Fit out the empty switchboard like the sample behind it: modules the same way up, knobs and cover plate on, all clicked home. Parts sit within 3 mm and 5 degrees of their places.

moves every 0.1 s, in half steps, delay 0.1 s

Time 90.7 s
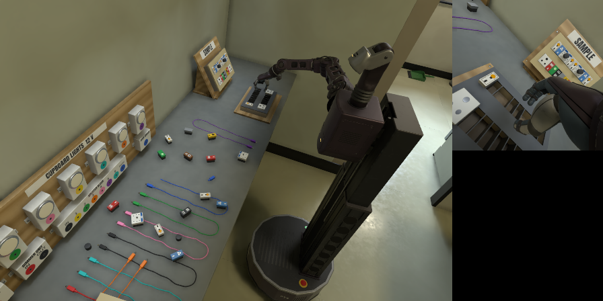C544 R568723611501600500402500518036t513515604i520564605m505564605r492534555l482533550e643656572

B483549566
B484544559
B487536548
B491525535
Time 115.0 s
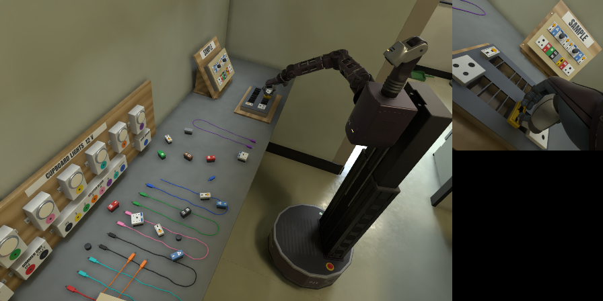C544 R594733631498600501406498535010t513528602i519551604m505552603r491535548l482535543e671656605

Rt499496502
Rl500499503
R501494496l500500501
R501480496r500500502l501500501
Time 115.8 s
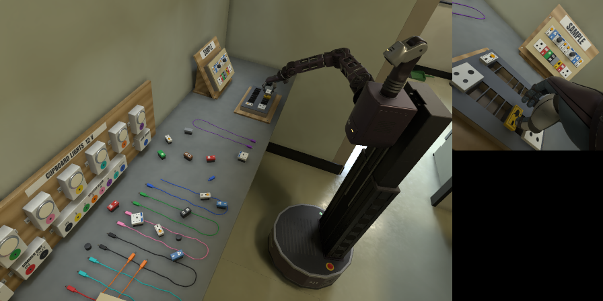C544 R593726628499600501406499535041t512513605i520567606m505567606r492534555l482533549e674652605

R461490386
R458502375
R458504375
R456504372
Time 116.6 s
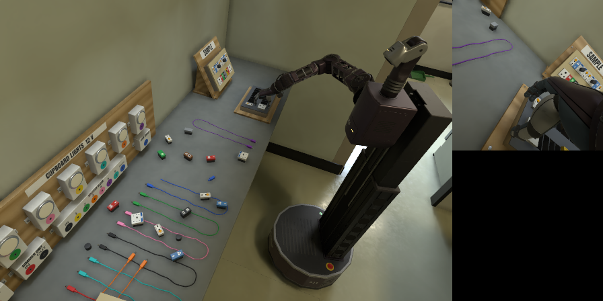C544 R576724580500600500406500535056t512505605i520574606m505574605r492534555l482533550e655666601

R456502372
R458504373
R458504373e407534443
R459504371e396506436
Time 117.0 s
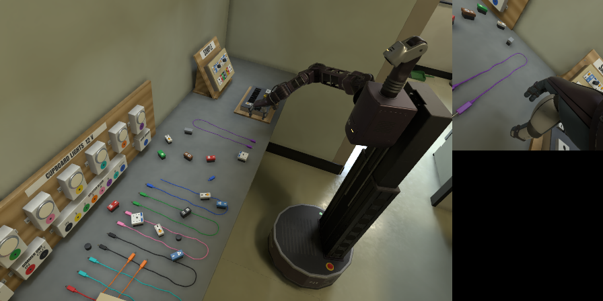C544 R568725554500600500407500536056t512505605i520574606m505574605r492534555l482533550e637676591

R456502372e392482429
R458502375e393464421
R458504373e397458408
R460504375e405452397
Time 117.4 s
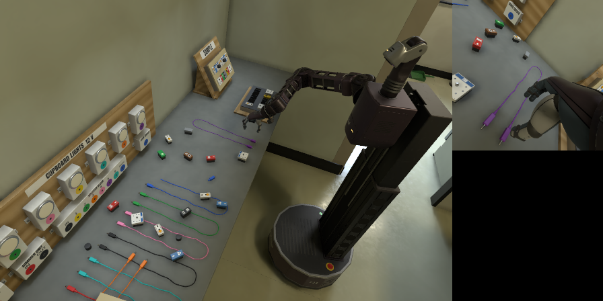C544 R558726525500600500407500536056t512505605i520574606m505574605r492534555l482533550e614670574

R464508383e420452395
R471520407e442462408
R480532436e464484428
R491534469e482492457
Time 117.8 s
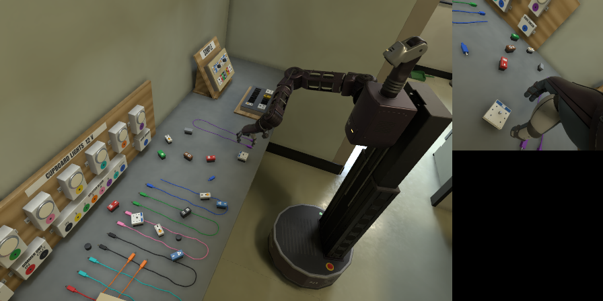C544 R551730505500600501407500536056t512505605i520574606m505574605r492534555l482533550e602663555

R500528490e491496477
R502516499e496498491
Re499498498
hold
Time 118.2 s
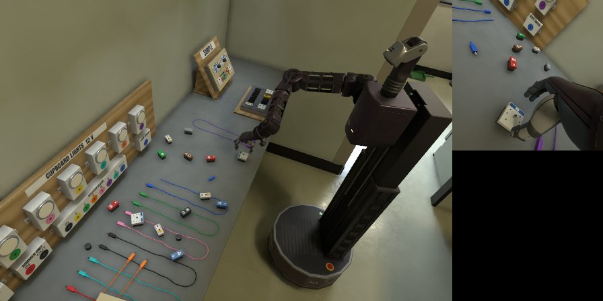C544 R551735504500600500407500536056t512505605i520574606m505574605r492534555l482533550e600662552

R502498499
hold
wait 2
R504500499
hold
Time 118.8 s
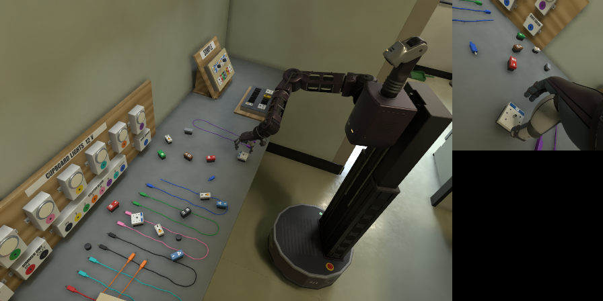C544 R551735505500600500407500536056t512505605i520574606m505574605r492534555l482533550e600662552

hold
hold
R503508497
R503518497
R505532497500498500500
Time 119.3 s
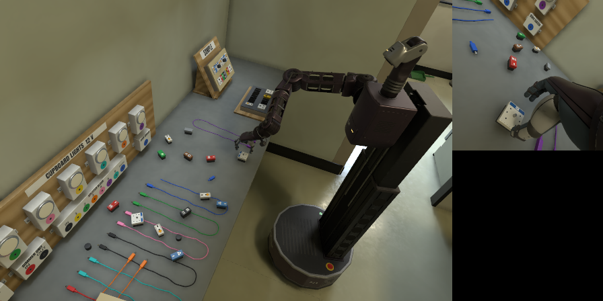C544 R551736505500600500407500536056t512505605i520574606m505574605r492534555l482533550e601663552

R505540497
R502536499500498500500
R502524499t500505500i500495500m500494500
R502512499t500511500i500489500m500488500
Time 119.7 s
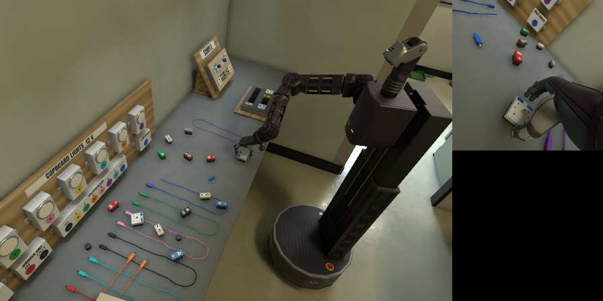C544 R551743504501600500406501535056t512505605i520573606m505574605r492534555l482533550e601668550

Rt500511500i500489500m500488500
R500502498t500510500i500493500m500495500
Rt500500499i500499499m500499499
Rt501506499i499498499m500497499r500500499l500500499
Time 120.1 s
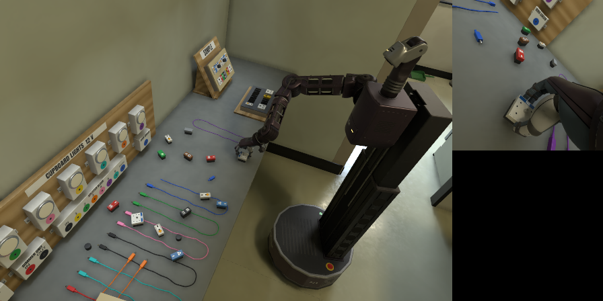C544 R551744504501600500406500535041t512511604i520565605m505565605r492534555l482533550e601669550

R502502499t501511498i499495499m500495498r500500497l501500498
Rt501513499m500494499
Ri500493500m500493499l501500498
Rr500500498l501500498
R500492498t501512498r500500498
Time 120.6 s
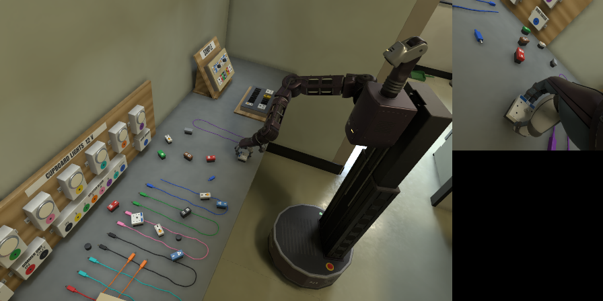C544 R551744504500600500406500535039t513512605i520565606m506564605r492534553l483533547e601669550

R500478498i499493499r500500498l500500498
R500452498e495464511
R502420499t501513498i499494499r500500498l500500498e492442515
R504406509e495420521
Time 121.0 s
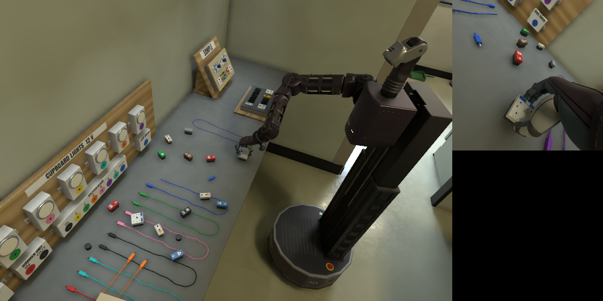C544 R551738505500600500406500535039t513512604i520564606m506564606r492533550l482533545e600662552

R509414531e504422534
R514442563r500501498l500501499e521442560
R519472593e540470583
R524492615e552486595
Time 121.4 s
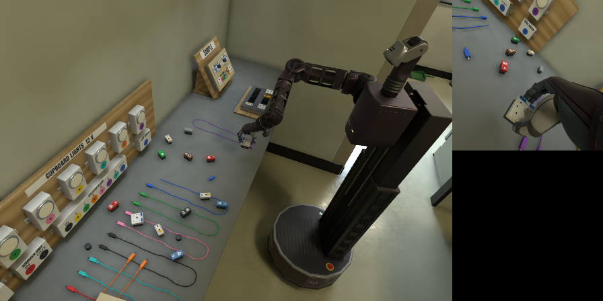C544 R554723516500600500406500535039t513512604i520564606m506564606r492534548l482534544e604651564

R523496619e560494594
R526500617
R524498617
R525498621r499501499l500501499
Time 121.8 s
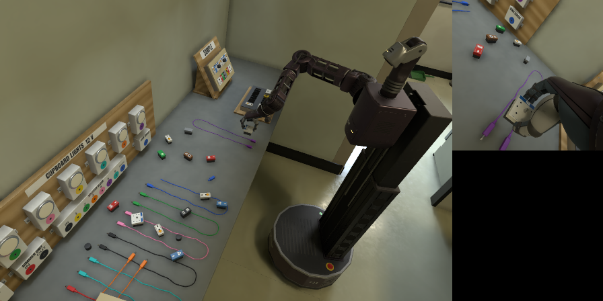C544 R558723538500600500406500535039t513512604i520564606m506564606r492534548l482534543e618650582

R525498619e578496568
R525500619e577494557
R523500621502502500500e576494551
R523498621e574496542
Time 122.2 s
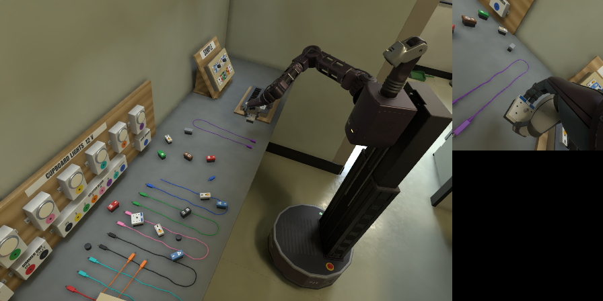C544 R562723563500600500406500534039t513512604i520564606m506564606r491535547l482535543e634649595

R523498619
R525498619
R525498619
R523498619e555512517
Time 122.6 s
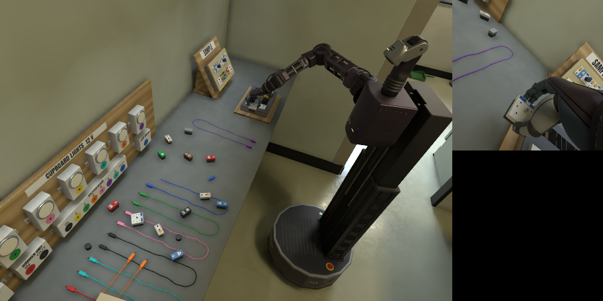C544 R568723592500600500406500535039t513512604i520564606m506564606r491535547l482535543e648649601

R523498619
R525498621
R523498619
R523500619
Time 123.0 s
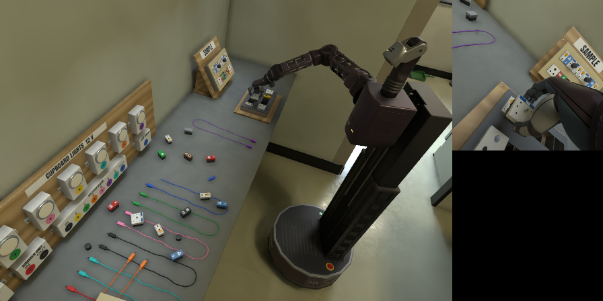C544 R572723614500600500406500535039t513512604i520564606m506564606r491535547l482535543e655651603

R524498617
R521504602
R515516576
R508524545
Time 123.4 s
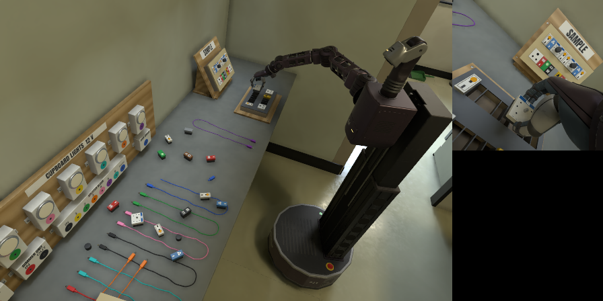C544 R576724637500600500407500535039t513512604i520564606m506564606r491535547l482535543e653654602

R504524519
R502516500
hold
hold
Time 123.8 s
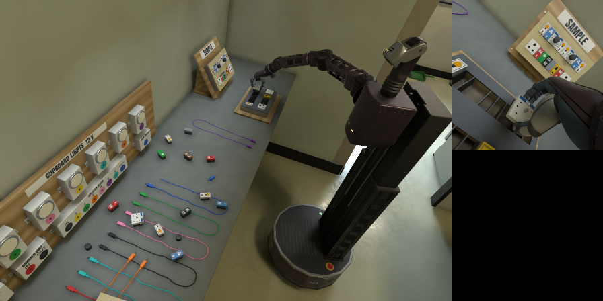C544 R577728641500600500406500535039t513512604i520564606m506564606r491535547l482535543e650657601

R501498496
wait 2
R501500496
R501504496
R500512498
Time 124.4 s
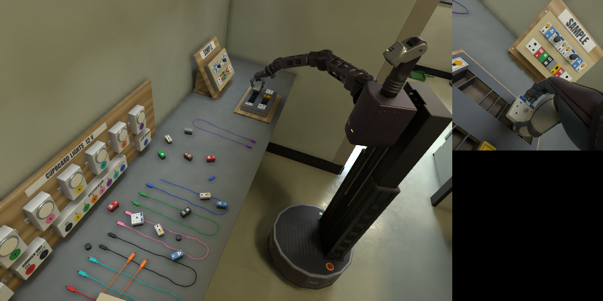C544 R577729641500600500406500535039t513512604i520564606m506564606r491535547l482535543e650657601

R500520498
R501522496
R501518496
R501512496
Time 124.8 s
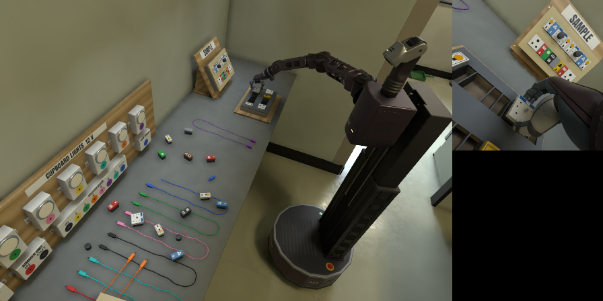C544 R577733641500600500406500535039t513512604i520564606m506564606r491535547l482535543e648660600

R501506496
R501500496500500502500
Rt500512499i500494499m499494498r500501500
hold
